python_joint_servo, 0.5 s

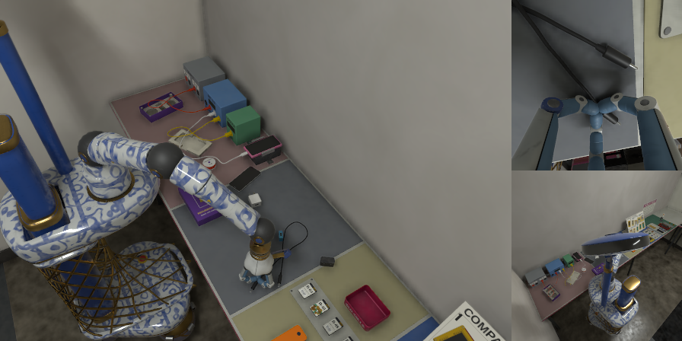R joints 66 63 14 70 -22 51 90, 349 -501 -2, -8 -4 -100, -70 -71 8, 0, tips 0 -4 130, 9 5 130, -7 3 130. Torso joints 551. Base. Camera 26 -1039 1180, 35 59 -73, 86 -51 0
arm.servo_j([1.144, 1.095, 0.236, 1.216, -0.382, 0.887, 1.563])
arm.gripper.move(0.000)
arm.move_thumb(0.000, -0.004, 0.130)
arm.move_index(0.009, 0.005, 0.130)
arm.move_middle(-0.007, 0.003, 0.130)
torso.move(0.551)
base.move(0.000, 0.000, 0.000)

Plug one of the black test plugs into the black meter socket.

arm.servo_j([1.149, 1.033, 0.240, 1.235, -0.363, 0.928, 1.549])
arm.move_thumb(0.000, 0.007, 0.122)
arm.move_index(-0.006, -0.004, 0.117)
arm.move_middle(0.009, -0.005, 0.117)
